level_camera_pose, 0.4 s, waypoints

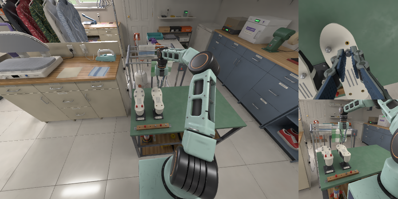R 93 564 674, 0 100 -1, 100 0 3, 13. Base. Camera 782, 0 74 67, 100 0 0
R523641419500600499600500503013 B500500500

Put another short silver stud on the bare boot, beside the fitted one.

R524642420500600500600500504000
